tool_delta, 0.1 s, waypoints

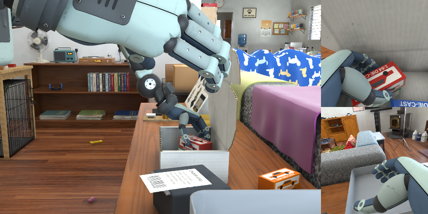R 19 14 306, 41 56 72, 87 -1 -49, 60, tips 12 3 104, 17 76 106, 3 75 105, -11 76 102. L 100 254 840, 24 82 -52, -86 -7 -51, 49, tips 12 -8 104, 18 -69 106, 3 -70 105, -11 -70 102. Base. Camera 1018, 0 19 98, 100 0 0

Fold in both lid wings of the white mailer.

R500500500500499500501t500500500i500500500r500500500 L500500500500500500501t500500500i500500500m500500500r500500500 B500500500
